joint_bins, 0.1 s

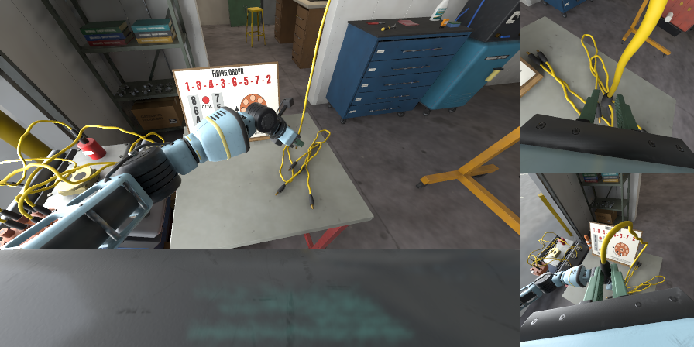R joints 146 43 -93 85 118 -67 4, 523 -162 1449, 56 55 -63, 70 -71 0, 15. L joints 81 1 -73 59 74 -47 -8, 604 -138 985, 31 -66 -69, -86 -50 9, 30. Torso joints 498. Base. Head 0 52. Camera 115 0 1415, 62 0 -79, 0 -100 0

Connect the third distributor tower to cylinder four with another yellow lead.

128 128 128 128 128 128 128 0 128 127 128 127 128 128 128 0 128 128 128 128 128 128
